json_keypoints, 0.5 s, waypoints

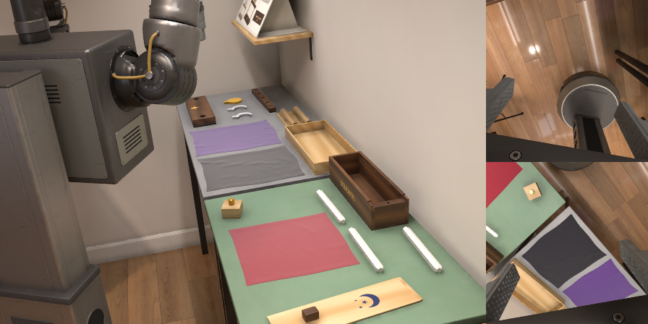R 436 -133 471, 0 0 -100, 0 100 0, 110. L 544 324 339, 0 0 -100, 0 -100 0, 110. Base. Camera -902 -761 749, 86 32 -40, 30 -95 -10
{"right": {"points": [435.5, -132.8, 590.9, 435.7, -198.0, 471.0, 435.7, -68.0, 470.8]}, "left": {"points": [543.5, 323.7, 458.8, 543.6, 258.5, 339.0, 543.6, 388.5, 338.7]}, "base": [0.0, 0.0, 0.000]}

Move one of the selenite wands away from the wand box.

{"right": {"points": [437.2, -134.6, 590.4, 437.2, -199.5, 470.4, 437.3, -69.5, 470.4]}, "left": {"points": [545.7, 321.0, 458.4, 545.7, 256.0, 338.4, 545.5, 386.0, 338.4]}, "base": [25.0, -2.5, -0.207]}
